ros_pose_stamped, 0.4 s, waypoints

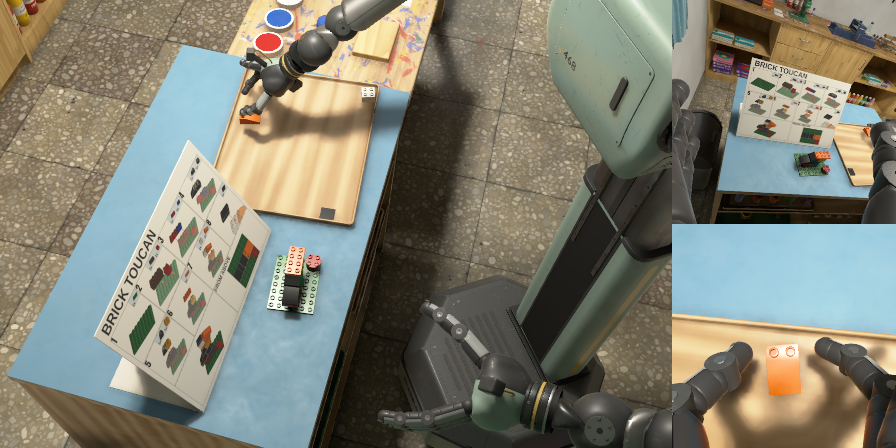R 538 -582 849, 66 -22 -72, -32 -95 0, 46, tips 0 -33 145, 23 98 133, 0 31 146, -23 98 133. L 510 286 1266, 70 -67 -25, -61 -74 26, 126, tips 0 76 145, 23 -74 147, 0 -74 147, -23 -74 147. Base. Camera 733 586 2166, -18 -50 -85, -95 32 2
right_pose: {position: {x: 0.5375, y: -0.5817, z: 0.8494}, orientation: {x: 0.916, y: -0.148, z: 0.369, w: 0.060}}
right_gripper: {position: 0.0456}
right_thumb: {thumb_x: 0.0000, thumb_y: -0.0327, thumb_z: 0.1448}
right_index: {index_x: 0.0230, index_y: 0.0985, index_z: 0.1328}
right_middle: {middle_x: 0.0000, middle_y: 0.0306, middle_z: 0.1463}
right_ring: {ring_x: -0.0230, ring_y: 0.0979, ring_z: 0.1333}
left_pose: {position: {x: 0.5102, y: 0.2863, z: 1.2659}, orientation: {x: 0.766, y: -0.190, z: 0.534, w: 0.303}}
left_gripper: {position: 0.1261}
left_thumb: {thumb_x: 0.0000, thumb_y: 0.0758, thumb_z: 0.1449}
left_index: {index_x: 0.0230, index_y: -0.0741, index_z: 0.1465}
left_middle: {middle_x: 0.0000, middle_y: -0.0741, middle_z: 0.1465}
left_ring: {ring_x: -0.0230, ring_y: -0.0741, ring_z: 0.1465}
base: {forward: 0.0000, left: 0.0000, turn_left: 0.000}

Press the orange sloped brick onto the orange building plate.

right_pose: {position: {x: 0.5376, y: -0.5802, z: 0.8478}, orientation: {x: 0.916, y: -0.148, z: 0.369, w: 0.060}}
right_gripper: {position: 0.0457}
right_thumb: {thumb_x: 0.0000, thumb_y: -0.0327, thumb_z: 0.1449}
right_index: {index_x: 0.0230, index_y: 0.1027, index_z: 0.1286}
right_middle: {middle_x: 0.0000, middle_y: 0.0308, middle_z: 0.1463}
right_ring: {ring_x: -0.0230, ring_y: 0.1039, ring_z: 0.1273}
left_pose: {position: {x: 0.5102, y: 0.2863, z: 1.2659}, orientation: {x: 0.766, y: -0.190, z: 0.535, w: 0.303}}
